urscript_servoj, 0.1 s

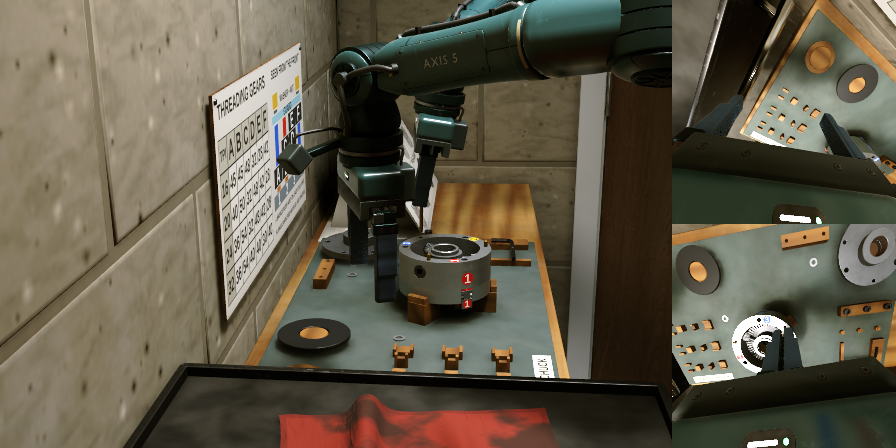R joints 110 18 -112 92 99 -71 65, 498 -42 160, 17 1 -99, 10 -99 0, 3. L joints 115 43 -123 84 110 -77 54, 527 280 167, 0 0 -100, 36 -93 0, 108. Torso joints 427. Base. Camera 406 1196 505, 16 -94 -30, -99 -16 -3
servoj([1.9140, 0.3168, -1.9478, 1.6071, 1.7341, -1.2329, 1.1312]) # right
rq_move(247) # right
servoj([2.0108, 0.7458, -2.1520, 1.4640, 1.9263, -1.3484, 0.9482]) # left
rq_move(4) # left
set_torso([0.427])
set_base([0.000, 0.000, 0.0000])

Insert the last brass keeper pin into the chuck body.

servoj([1.9103, 0.3163, -1.9494, 1.6074, 1.7302, -1.2300, 1.1326]) # right
rq_move(255) # right
set_base([0.000, 0.000, 0.0002])
